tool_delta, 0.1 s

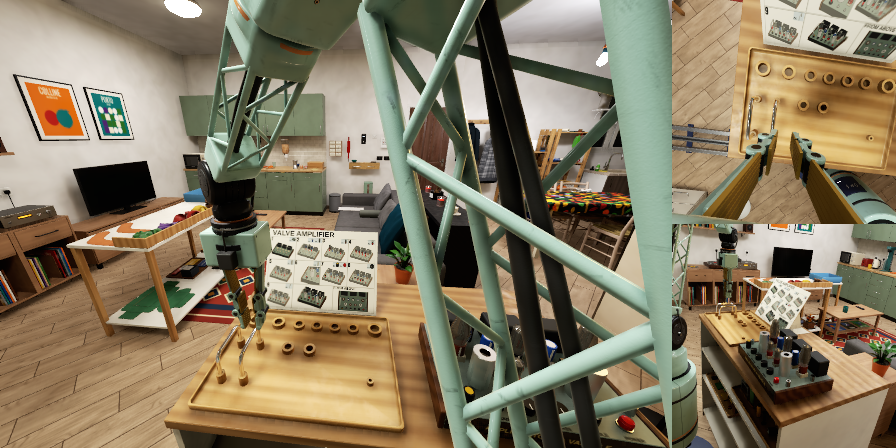R -207 420 477, 3 100 0, 99 -3 -11, 26. Base. Head -17 20. Camera 1485, 0 34 94, 100 0 0

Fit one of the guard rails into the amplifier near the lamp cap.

R502474528503500499500 B500500500
